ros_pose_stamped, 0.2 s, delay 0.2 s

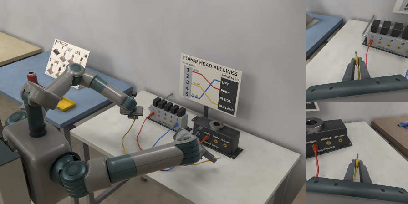R 832 -307 78, 65 -30 -70, -42 -91 0, 17. L 756 239 113, 52 44 -74, 64 -77 -1, 17. Base. Camera -395 -1153 1273, 59 63 -51, 73 -68 1
right_pose: {position: {x: 0.8318, y: -0.3069, z: 0.0780}, orientation: {x: 0.901, y: -0.199, z: 0.377, w: 0.084}}
right_gripper: {position: 0.0171}
left_pose: {position: {x: 0.7556, y: 0.2389, z: 0.1129}, orientation: {x: -0.877, y: -0.315, z: -0.340, w: 0.127}}
left_gripper: {position: 0.0172}
base: {forward: 0.0000, left: 0.0000, turn_left: 0.000}

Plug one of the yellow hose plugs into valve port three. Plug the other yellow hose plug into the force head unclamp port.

right_pose: {position: {x: 0.8881, y: -0.2883, z: 0.0753}, orientation: {x: 0.921, y: -0.042, z: 0.386, w: 0.018}}
right_gripper: {position: 0.0001}
left_pose: {position: {x: 0.8273, y: 0.1695, z: 0.0946}, orientation: {x: -0.918, y: -0.155, z: -0.359, w: 0.062}}
left_gripper: {position: 0.0000}
base: {forward: 0.0000, left: 0.0001, turn_left: 0.000}
